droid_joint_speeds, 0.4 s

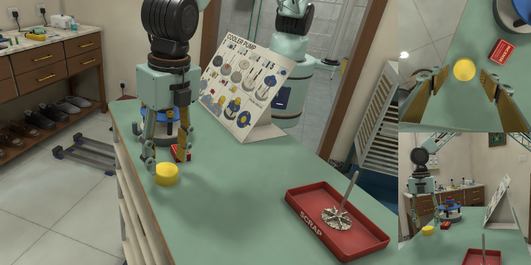R joints 11 54 74 0 52 108, 963 -188 67, 0 0 -100, -87 49 0, 82. Torso joints 158. Camera 1507 66 499, -82 -26 -50, -35 93 8

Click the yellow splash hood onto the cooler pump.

[0.00, 0.06, 0.02, 0.00, -0.08, 0.00, 0.53, 0.000]
